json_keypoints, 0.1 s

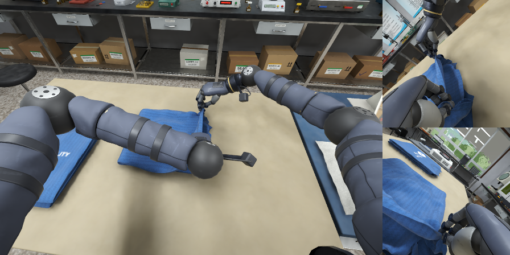R 648 -123 72, 8 29 -95, 26 92 30, 0, tips 14 51 120, 23 57 126, 4 50 123, -13 49 122, -28 51 109. L 415 -75 71, 10 6 -99, -99 15 -9, 0, tips 18 -53 118, 24 -56 125, 5 -54 124, -13 -51 122, -28 -53 109. Base. Head -7 49. Camera 128 -10 548, 66 -8 -75, -12 -99 0
{"right": {"points": [639.0, -158.0, 186.0, 645.6, -132.5, 68.6, 650.8, -114.1, 74.6], "thumb": [14.3, 51.4, 119.7], "index": [23.4, 56.8, 125.7], "middle": [4.1, 50.1, 123.1], "ring": [-12.6, 49.1, 121.6], "little": [-27.6, 51.3, 109.1]}, "left": {"points": [403.2, -82.3, 190.4, 405.3, -73.7, 70.3, 425.0, -76.6, 72.1], "thumb": [17.7, -53.0, 117.7], "index": [24.0, -56.5, 125.0], "middle": [4.6, -54.3, 124.2], "ring": [-12.6, -51.5, 122.0], "little": [-28.0, -53.0, 109.2]}, "base": [0.0, 0.0, 0.000], "head": [-0.121, 0.850]}

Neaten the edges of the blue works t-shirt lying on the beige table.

{"right": {"points": [638.1, -160.1, 174.8, 645.9, -133.1, 57.7, 650.9, -114.7, 64.0], "thumb": [20.2, 77.5, 103.2], "index": [19.1, 32.9, 114.4], "middle": [4.8, 43.1, 119.5], "ring": [-12.6, 49.0, 121.6], "little": [-27.1, 52.0, 109.1]}, "left": {"points": [401.8, -81.2, 180.2, 406.1, -72.9, 60.1, 425.8, -75.8, 62.3], "thumb": [20.3, -74.4, 103.7], "index": [19.4, -34.8, 114.5], "middle": [5.0, -45.4, 119.9], "ring": [-12.6, -51.3, 122.0], "little": [-27.9, -53.0, 109.3]}, "head": [-0.119, 0.850]}
